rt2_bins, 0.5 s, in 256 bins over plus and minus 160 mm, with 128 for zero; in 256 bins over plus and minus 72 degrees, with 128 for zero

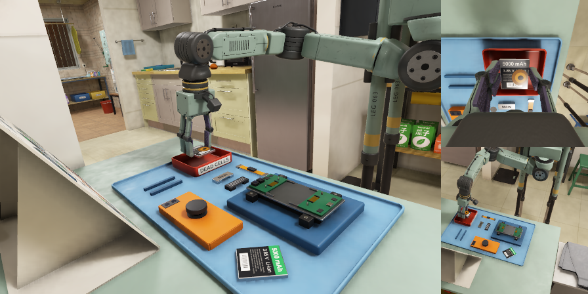R 600 -427 59, -1 -13 -99, -100 8 0, 56. Base. Camera 1028 107 290, -65 -68 -34, -70 71 -9

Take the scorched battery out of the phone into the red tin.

0 129 133 102 128 128 128 143 128 128 128
